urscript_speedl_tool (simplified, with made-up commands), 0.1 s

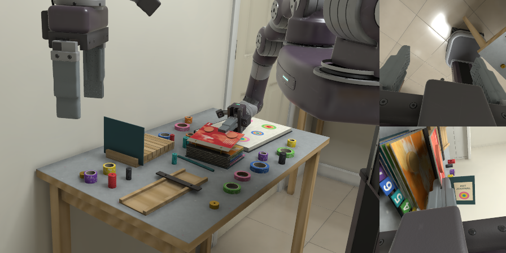R 137 437 1263, -52 21 -83, -12 -98 -18, 1. L -138 154 548, 0 100 0, 8 0 100, 94. Base. Camera 515, 2 32 95, 100 -6 0

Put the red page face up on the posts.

right: speedl(in_tool([0.001, -0.012, 0.003, 0.04, 0.04, 0.00]), a=5)
right: rq_move(255)
left: speedl(in_tool([0.000, 0.000, 0.000, 0.00, 0.00, 0.00]), a=5)
left: rq_move(0)
set_base([0.000, 0.000, 0.00])
